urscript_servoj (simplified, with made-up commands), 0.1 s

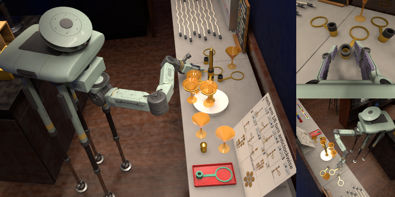R joints 11 99 -93 120 -139 61 78, 633 472 890, 54 63 -56, 76 -65 1, 49. Torso joints 596. Base. Camera 1097 -1020 2209, -35 62 -70, 91 38 -12
servoj([0.1898, 1.7256, -1.6243, 2.0988, -2.4193, 1.0597, 1.3534])
rq_move(150)
set_torso([0.596])
set_base([0.000, 0.000, 0.0000])

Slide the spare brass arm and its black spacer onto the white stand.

servoj([0.1918, 1.7239, -1.6212, 2.0969, -2.4112, 1.0557, 1.3515])
rq_move(235)
set_base([0.000, 0.000, 0.0001])
